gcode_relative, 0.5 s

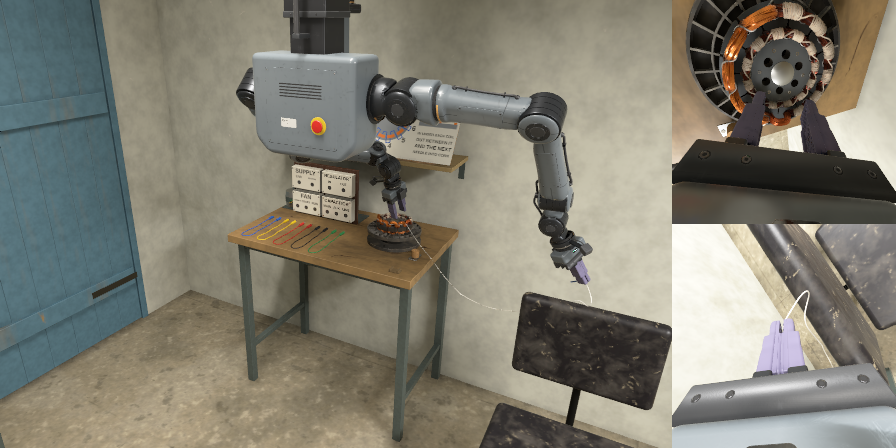R 276 -730 156, 23 -48 -85, -80 40 -45, 3. L 551 -24 141, 32 -8 -94, 91 -26 33, 44. Base. Camera -1243 -782 869, 80 47 -37, 50 -86 0

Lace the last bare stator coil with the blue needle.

T1 G91 G1 X54.1 Y105.9 Z-12.0 A5.0 B-4.0 C3.8 S0.0
